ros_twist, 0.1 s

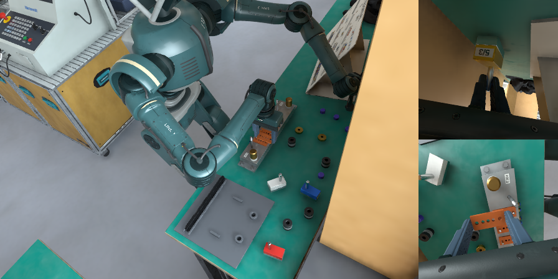R 370 -52 112, 0 0 -100, -100 7 0, 55. L 635 379 61, 39 79 -47, -90 44 0, 9. Base. Camera 670 -676 961, -43 48 -76, 86 49 -17

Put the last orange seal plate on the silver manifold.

right_twist: {linear: {x: -0.037, y: 0.254, z: 0.001}, angular: {x: -0.04, y: 0.03, z: -0.02}}
right_gripper: {position: 0.047}
left_twist: {linear: {x: 0.000, y: 0.000, z: 0.000}, angular: {x: 0.00, y: 0.00, z: 0.00}}
left_gripper: {position: 0.000}
cmd_vel: {linear: {x: 0.000, y: 0.000}, angular: {z: 0.00}}
